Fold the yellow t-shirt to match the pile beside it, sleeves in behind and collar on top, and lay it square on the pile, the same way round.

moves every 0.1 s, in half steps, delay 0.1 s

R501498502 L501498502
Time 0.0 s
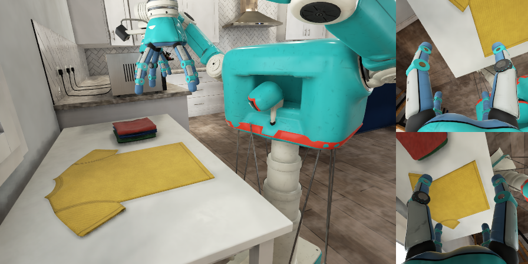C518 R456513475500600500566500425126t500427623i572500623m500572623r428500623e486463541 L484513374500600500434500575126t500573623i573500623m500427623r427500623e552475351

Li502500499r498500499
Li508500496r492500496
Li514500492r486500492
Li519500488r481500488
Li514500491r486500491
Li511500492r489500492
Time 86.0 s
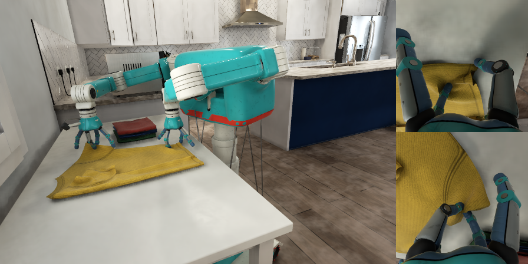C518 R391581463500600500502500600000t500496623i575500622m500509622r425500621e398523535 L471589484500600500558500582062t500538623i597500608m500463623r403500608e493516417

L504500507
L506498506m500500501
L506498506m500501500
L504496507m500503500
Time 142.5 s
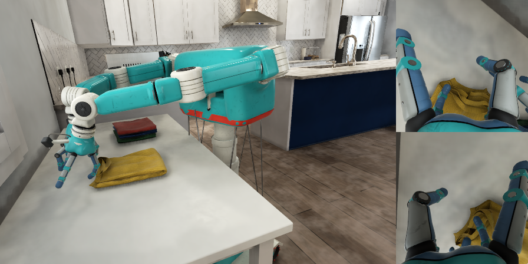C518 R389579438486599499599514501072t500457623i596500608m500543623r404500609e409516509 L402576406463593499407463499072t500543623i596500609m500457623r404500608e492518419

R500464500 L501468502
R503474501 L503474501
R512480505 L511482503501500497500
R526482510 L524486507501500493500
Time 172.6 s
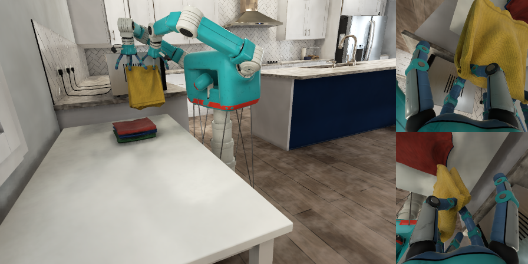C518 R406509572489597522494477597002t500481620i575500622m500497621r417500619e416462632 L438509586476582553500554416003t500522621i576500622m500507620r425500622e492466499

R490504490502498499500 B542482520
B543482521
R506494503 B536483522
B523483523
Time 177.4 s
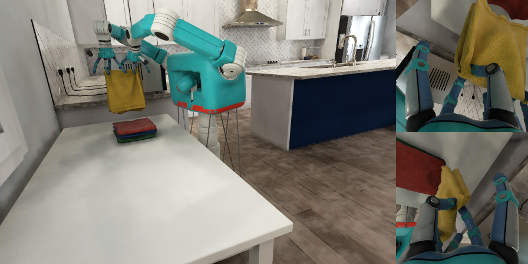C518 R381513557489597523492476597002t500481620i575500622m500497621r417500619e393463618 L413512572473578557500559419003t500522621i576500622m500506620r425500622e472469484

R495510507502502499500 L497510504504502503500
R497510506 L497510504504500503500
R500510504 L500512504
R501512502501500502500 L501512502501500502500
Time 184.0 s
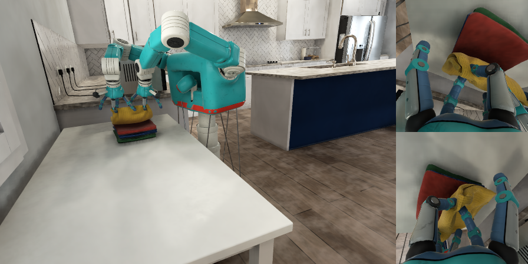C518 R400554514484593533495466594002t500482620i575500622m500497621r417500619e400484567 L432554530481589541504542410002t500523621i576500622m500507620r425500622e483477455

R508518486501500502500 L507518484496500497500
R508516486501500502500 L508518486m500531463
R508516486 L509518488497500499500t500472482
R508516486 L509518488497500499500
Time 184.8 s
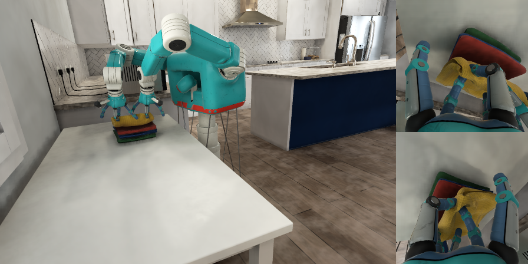C518 R403564507483592535495463593002t500482620i575500622m500497621r417500619e405491559 L435563523483591537505538408002t500523621i576500622m500507619r425500622e484480453

R505514493 L505514493497500499500
R504514491 L507514492
R504512491 L505514493
R505512493 L505512493
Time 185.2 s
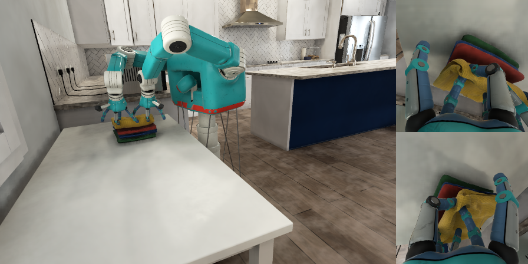C518 R404567506483592535495463593002t500482620i575500622m500497621r417500619e406495556 L436567521483592536506537407002t500523621i576500622m500507619r425500622e483481452

R504510495 L503510494
R504510495 L504510495
R504508495 L504510495
R504506495 L505508497497500499500
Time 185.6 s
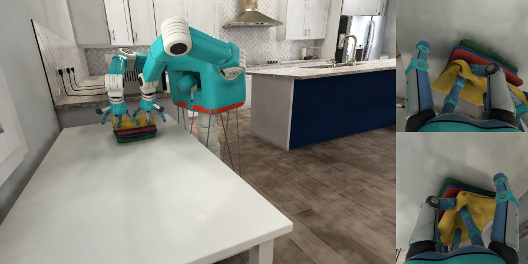C518 R405570504483592535495463593002t500482620i575500622m500497621r417500619e408497555 L436570520483592536505537407002t500523621i576500622m500507619r425500622e483482451

hold
L501500502500502500500
R501498502
L502498499500500500500
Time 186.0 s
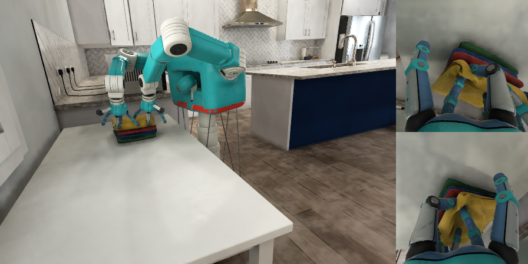C518 R405571504483592535495463593002t500482620i575500622m500497621r417500619e408498554 L437571519484592535505537407002t500523621i576500622m500507619r425500622e483483451

hold
hold
R501498497499500498500t500525484m500466461 L502498499497500499500t500472483m500530465
R502498495496500497500t500519490i506500497m500477476r496500497 L502500495496500497500t500478488i505500497m500519479r495500498
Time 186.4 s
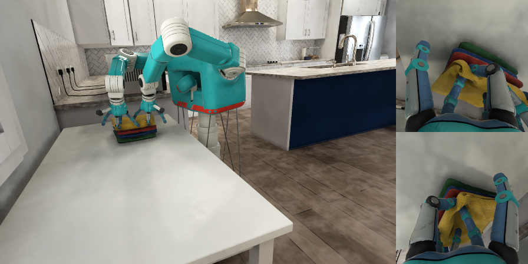C518 R405571504483592535495464593002t500482620i575500622m500497621r417500619e408498554 L437571519484592535505536407002t500523621i576500622m500507619r425500622e483483451

R503500494495500496500t500505498i512500494m500503495r493500495 L502500492496500497500t500492497i512500493m500494497r488500494
R502500492496500497500t500494503i516500490m500526502r488500491 L503500489496500497500t500502501i515500491m500470503r485500491
R503500489496500497500t500491503i515500490m500528502 L502500487495500498500t500505502i512500492m500468503r488500492
R503498489495500498500t500490503i511500492m500528502 L503500489495500498500t500507503i510500493m500469503r490500493
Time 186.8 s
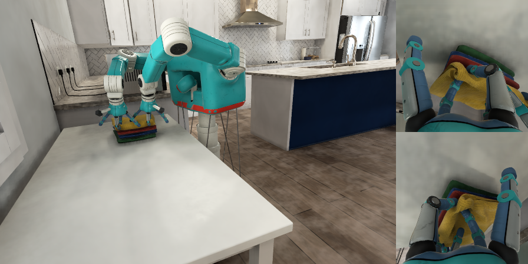C518 R405572502486593533494466594016t500480622i588500615m500510621r410500614e408499554 L437572517485593532506533406017t500522621i588500615m500492620r413500615e483483451

R501498490t500496501m500513501 L503498489t500503502i507500494m500484502r493500494
R501500490497500499500m500503501r497500498 L503498489496500497500t500501500m500496501
R503500489496500497500t500501500 L504500486496500497500i501500499m500502501r498500498
R504498491495500498500 L503498489495500498500
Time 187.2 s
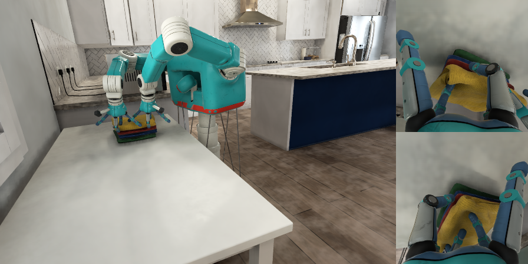C518 R406572499487594530494469595041t500473624i595500610m500528623r405500610e409500553 L437572514487595529506530405042t500526623i594500611m500471623r407500611e484482451

R502498492495500498500i502500498 L503498489m500502500
R501498490r498500498 L503498489496500497500i503500497
R503498489496500497500 L502498487496500497500r497500497
R503498489495500498500 L503498489495500498500
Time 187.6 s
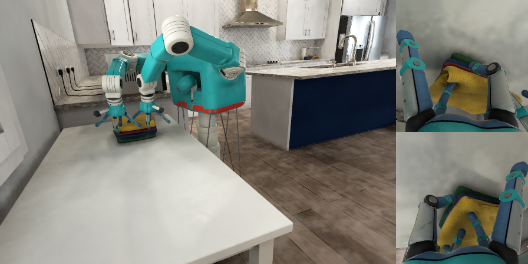C518 R406573497488595527494472596039t500474623i595500610m500526623r405500610e410500553 L438572511488596527507528404040t500526623i594500610m500473623r406500611e484482451

R502498495495500498500 L503496494i502500498r497500497
R502496499 L502496499496500497500
R501496502496500497500 L502496499496500497500
R502496499495500498500 L501496502495500498500
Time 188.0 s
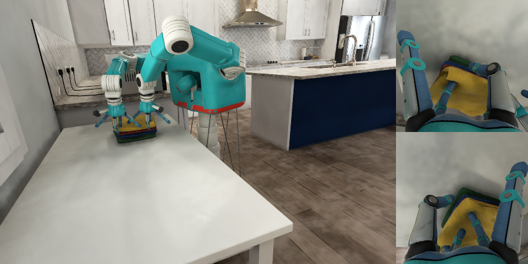C518 R406573496490596524493475597039t500474623i595500610m500526623r405500610e409501553 L438572510490597524507525403040t500526623i594500611m500473623r406500611e485481451

hold
R503496501
L502498499
hold
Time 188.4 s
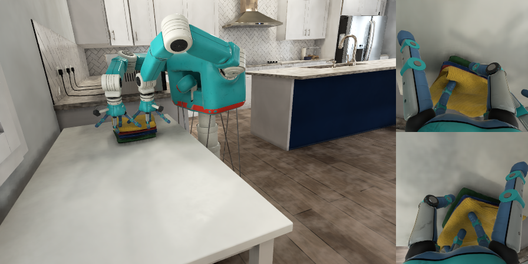C518 R406573495490597522493477597039t500474623i595500610m500526623r405500610e408500554 L438572510490597522508523403040t500526623i594500611m500473623r406500611e484480452

hold
R503494501 L503498498
L506500494
R502492499 L507500492
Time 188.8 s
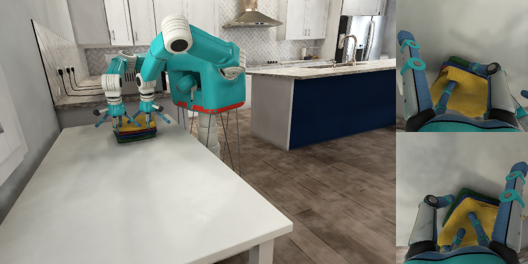C518 R406572495490597522493477597039t500474623i595500610m500526623r405500610e408500554 L438572509490597522508523403040t500526623i594500611m500473623r406500611e484480452

R502490499 L509498491
R503488498 L509498488
R503488498 L509500488
R503488498 L508500489
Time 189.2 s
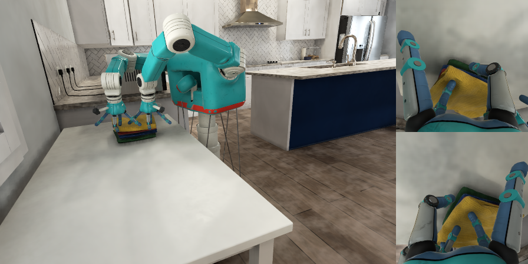C518 R406571495490597522493477597039t500474623i595500610m500526623r405500610e409499554 L440572507490597522508523403040t500526623i594500611m500473623r406500611e486480450

R502486499 L508498489
R501484497 L509496488
R500482496497500499500 L509496488
R500482496495498498500 L508496486
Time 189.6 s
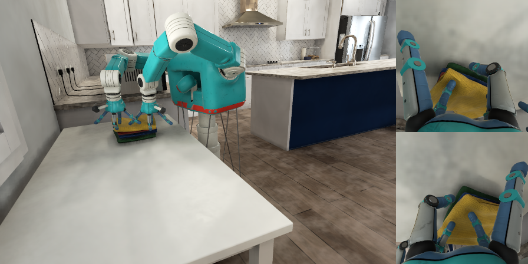C518 R406568494490597522493477597039t500474623i595500610m500526623r405500610e409498553 L441573504490597522508523403040t500526623i594500611m500473623r406500611e488480448

R498480497495498498500 L508496486
R498478497494500497500r499500499 L508496486r498500498
R496474497493500495500 L510496485r498500498
R498472501490498494500 L509490483497498499500
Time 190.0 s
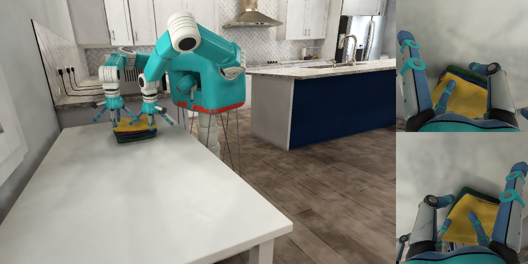C518 R406564492492598517493482598039t500474623i595500610m500526623r407500611e408496554 L443572501489597522507523403039t500526623i594500611m500474623r406500610e490480446

R497470504488498495500 L511486482494498494500r498500498
R495466507487496493500 L511482482492496493500r498500498
R493464508488494491500r496500496 L510478481492496493500
R494462510491494491500r495500495e481476527 L508474482493494492500r499500498
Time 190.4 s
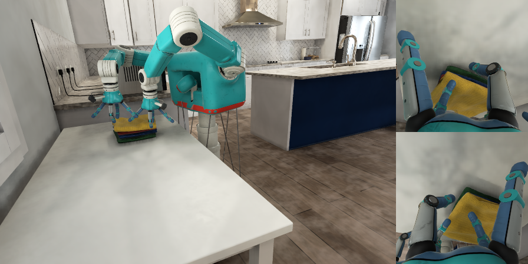C518 R406559492495600508494492599039t500474623i595500610m500526623r408500612e405492558 L444568499490598516505517402039t500526623i594500611m500474623r402500607e492476446

R493462513 L509472483r499500499
R493462516500492496500r494500494 L510472485502492495500
R492462518r494500494 L509470483r501500500
R491464521r494500494 L507468484r502500502
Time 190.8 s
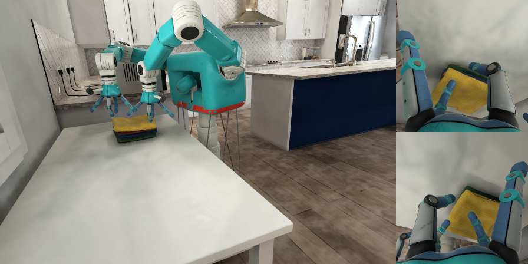C518 R405553492496600504496496600039t500474623i595500610m500526623r407500611e403488561 L445561498492599513503513401039t500526623i594500611m500474623r399500604e494472447

R490466524r494500493 L507466484r504500503
R490466526r494500493 L506466483r504500503
R489468529r495500494 L506466483r504500503
R488470532r495500494 L507468480r504500503
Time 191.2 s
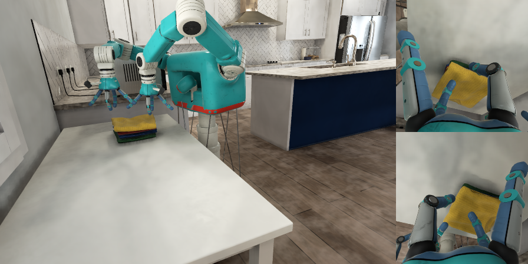C518 R404546493496600504499496600039t500474623i595500610m500526623r401500606e402484564 L445553498493599512500512401039t500526623i594500611m500474623r401500606e497468447

R488472532r496500495 L506468478
R488474532r499500497 L507470476r503500502
R488478532r501500499 L507476476i503500497r504500502
R489488529r502500501 L507486476r503500502
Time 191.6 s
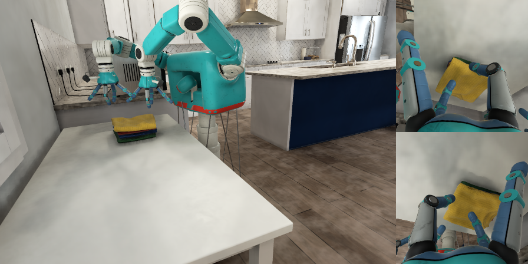C518 R403541495497600504502496600039t500474623i595500610m500526623r396500601e402481566 L445545499494599512498511401039t500526623i594500611m500474623r403500608e499465448

R491496525r503500501 Lr503500501
Rr503500502 Lr501500499
Rr503500502 Lr500500498
Rr504500503 Lr499500498
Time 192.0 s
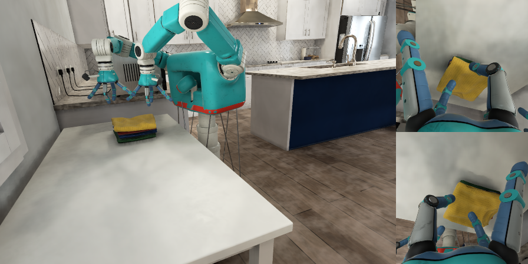C518 R402540496497600505504495600039t500474623i595500610m500526623r395500599e401480566 L445544499494599511498511401039t500526623i594500611m500474623r404500609e499464448

R495500516r504500503 L505504481r499500497
R496500509r505500504 L502504487r499500498
R497500502r505500504 L500502496r499500497
R496500497r506500504 L500500504r499500497
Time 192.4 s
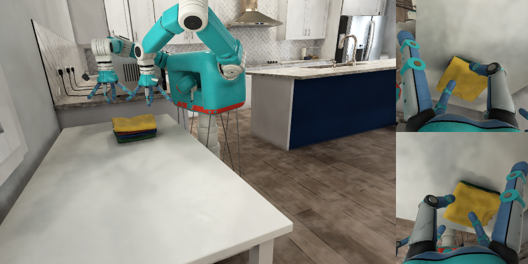C518 R403540495497600506501494600039t500474623i595500610m500526623r397500602e402481565 L444544499494599511500511401039t500526623i594500611m500474623r403500608e499465449

R493498492r505500504 L505498509r498500497
R491498489r505500503 L510498513r498500496
R486496487r503500502 L518496515r497500496
R480494488r500500499 L522496515r496500495
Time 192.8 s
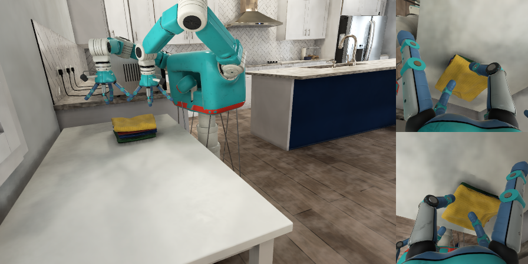C518 R401540493497600506494494600039t500474623i595500609m500526623r404500609e403482563 L445545502494599513506513401039t500526623i594500611m500474623r404500608e498464449

R477492492 L528494514r498500498
R476490495 L529492511
R479490500 L526492506r499500499
R485490506 L525492500r499500499
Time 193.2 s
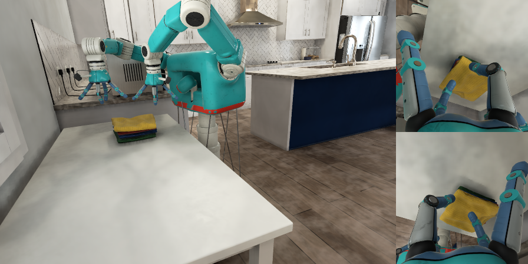C518 R396539491498600505492495600039t500474623i595500609m500526623r406500610e405484561 L451544504494599514508514401039t500526623i594500611m500474623r404500609e501462449

R487490514 L522492495
R488492516 L522492490
R488492516 L519492489r499500499
R492494514 L516492489
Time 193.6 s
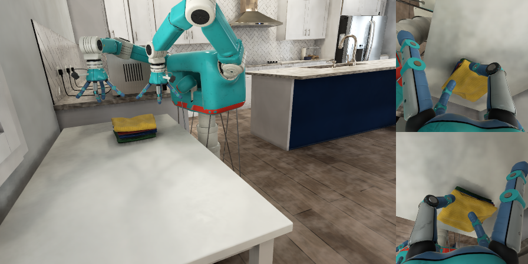C518 R393538493498600505492495600039t500474623i595500609m500526623r406500610e403483563 L455543503494599514508514401039t500526623i594500611m500474623r404500609e505461447

R494494510
hold
L503498501
hold
B499500500
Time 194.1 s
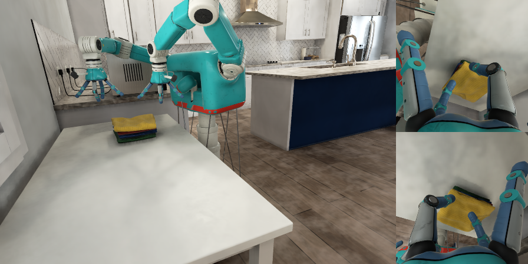C518 R391537495498600505492495600039t500474623i595500609m500526623r406500610e402483565 L457542501494599514508514401039t500526623i594500611m500474623r405500609e507461446

B492500500
B480500500
B467500500
B455500499
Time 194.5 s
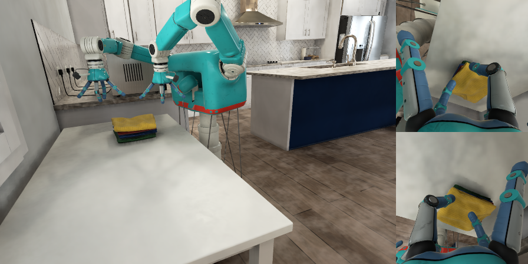C518 R394538497498600505492494599039t500474623i595500609m500526623r406500610e405483567 L460543503494599514508515401039t500526623i594500611m500474623r405500609e511461448

B446500499
B442500499
B441500499
B444500499
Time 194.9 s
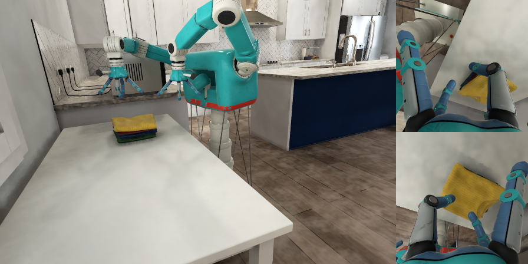C518 R413537510498600505492495600039t500474623i595500609m500526623r406500610e423482580 L479542517494599514508514401039t500526623i594500611m500474623r405500609e529461461

B452500499
B462500499
B475500499
B489500497
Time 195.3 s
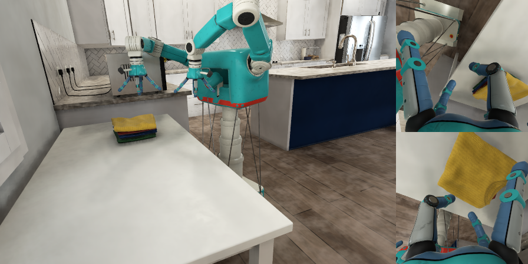C518 R430537523497600505492495600039t500474623i595500609m500526623r406500610e440483592 L496542529493599514508514401039t500526623i594500611m500474623r405500609e546461473

B497500487
B500500472
L502496503 B501500463
R503494505 B501498468
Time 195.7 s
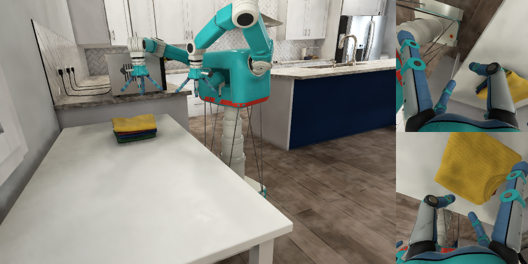C518 R429537528498600505496494600039t500474623i595500609m500526623r406500610e443483598 L495542532494599514504515401039t500526623i594500611m500474623r405500609e543461474

L500498500 B501496482
R501498497
hold
hold
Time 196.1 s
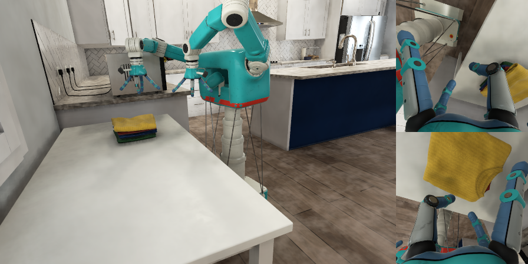C518 R425537535498600505502495600039t500474623i595500609m500526623r406500610e443482604 L491542535495599515498514401039t500526623i594500611m500474623r405500609e536461474

hold
hold
hold
hold
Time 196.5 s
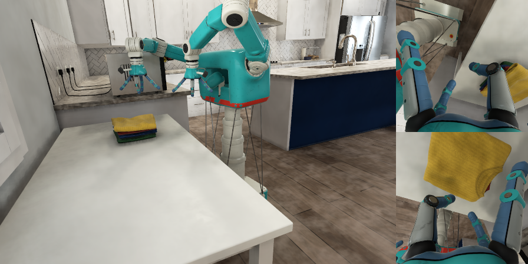C518 R426537535498600505502495600039t500474623i595500609m500526623r406500610e443483603 L492542535495599515497514401039t500526623i594500611m500474623r405500609e536461474

R495494512 L499498503497506502500 B500500500
R486492524 L496502505491512505500
R477490533 L492502507490516508500
R478488538 L493502508489516509500
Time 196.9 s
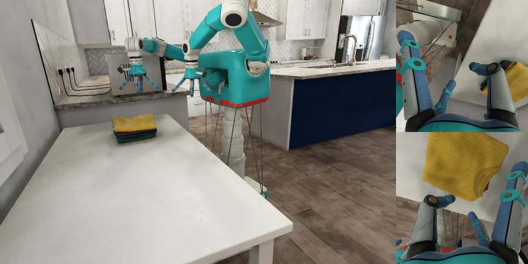C518 R424536537498600505502495600039t500474623i595500609m500526623r406500610e442482606 L491543535494599512493512401039t500526623i594500611m500474623r405500609e534461475

R475488541 L492504507489518509500
R472488545 L490504508486520508500
R469486547 L489504509486520508500
R467484548 L489506509487522510500
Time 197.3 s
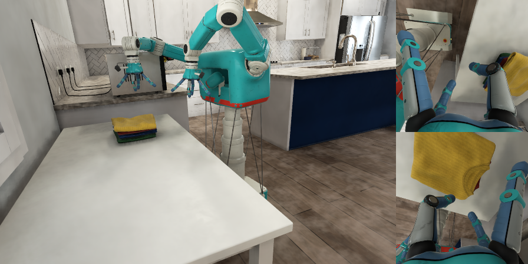C518 R418534546498600505502495600039t500474623i595500609m500526623r406500610e438480614 L489544536489599504479502402039t500526623i594500611m500474623r405500609e531459479

R468486550 L489506509485522511500
R468486550 L489506509485522511500
R468484550 L487508510484524511500
R468484550 L485508511484526511500
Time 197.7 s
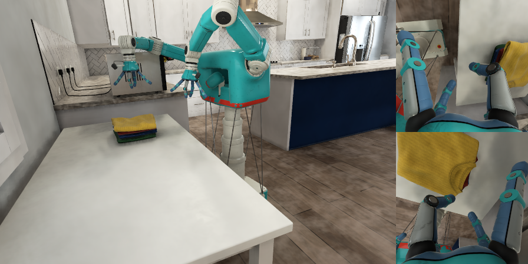C518 R410532557498600505502495600039t500474623i595500609m500526623r406500610e435479623 L486546538482598496463490408039t500526623i594500611m500474623r405500609e527458484

R469486547 L484508511484526511500
R471488546 L484508511484524511500
R473488542 L484510511484524511500
R476488539 L482510512484526511500
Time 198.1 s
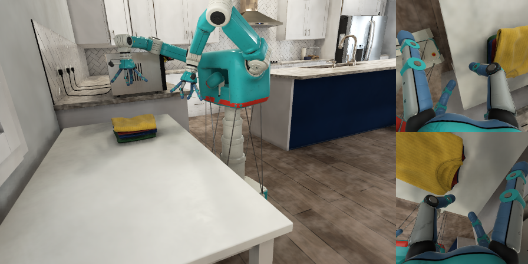C518 R403529567498600505502495600039t500474623i595500609m500526623r406500610e433478631 L482548540473595488448475418039t500526623i594500611m500474623r405500609e523457491

R479488532 L481510511484526511500e481496536
R482490526 L481510511482526512500e481498536
R493494516 L480512513482526512500e479504532
R498496505 L480514513484526511500e480508530
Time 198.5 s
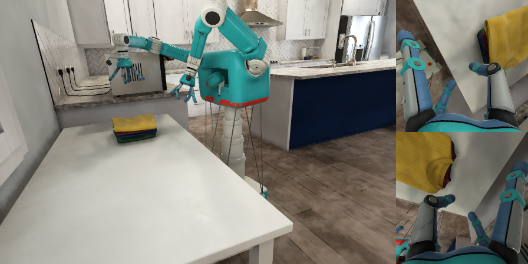C518 R398528574498600505502495600039t500474623i595500609m500526623r406500610e432478636 L477551542462591483436461434039t500526623i594500611m500474623r405500609e518457498

L479512512484526511500e482508529
L479512512484526511500e482508529
L477512513484526511500
L476514514484524511500
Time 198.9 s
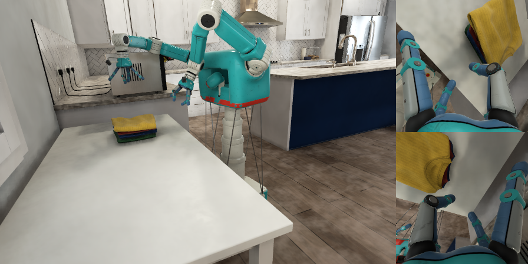C518 R398527574498600506502494600039t500474623i595500609m500526623r406500610e432478636 L472554544451585480428448454039t500526623i594500611m500474623r405500609e514459504

L476516514485524511500
L477516513485524511500
L477514513485524511500
L476514514485522511500e483516528
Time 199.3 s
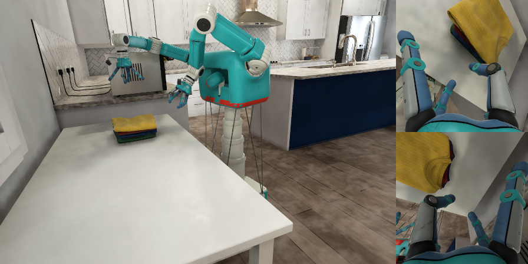C518 R398527574498600506502494600039t500474623i595500609m500526623r406500610e432478636 L466558547441578481426438474039t500526623i594500611m500474623r405500609e510462509

L476516514485522511500e483516528
L476514514485522511500e485518522
L475514512487520510500e485520518
L475516512489520509500
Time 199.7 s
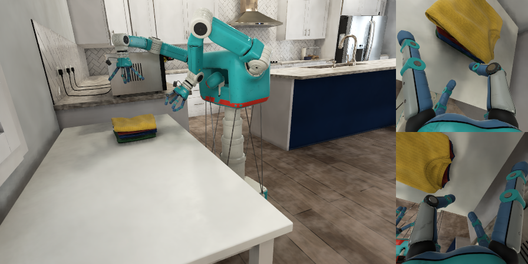C518 R398527574498600506502494600039t500474623i595500609m500526623r406500610e432478636 L460562550432571484428430494039t500526623i594500611m500474623r405500609e506466515

L475516512489520509500e484530504
L477514513489518509500e483538494
L478514510489516509500e484536493
L478512510489516509500e486534496
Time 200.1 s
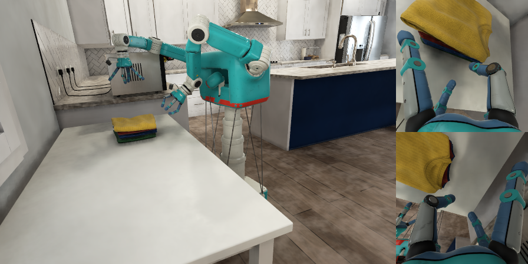C518 R398527574498600506502494600039t500474623i595500609m500526623r406500610e432478636 L454566552426566488433426510039t500526623i594500611m500474623r405500609e503472516

L479512512490516508500e488532495
L481512511490514506500e489530497
L482512508491512505500
L482510508492512507500
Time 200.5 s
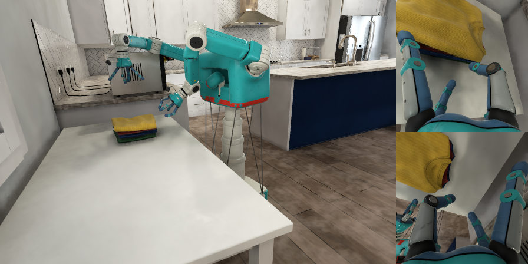C518 R398527574498600506502494600039t500474623i595500609m500526623r406500610e432478636 L449569555421561492439424524039t500526623i594500611m500474623r405500609e500479515

L484508509494512506500
L488506507495510503500e494522494
L493504504497506502500
hold
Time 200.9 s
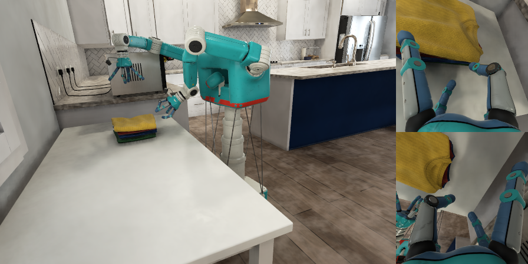C518 R398527574498600506502494600039t500474623i595500609m500526623r406500610e432478636 L445571557419558496444424533039t500526623i594500611m500474623r405500609e499483515

hold
hold
L497498502
L489500501
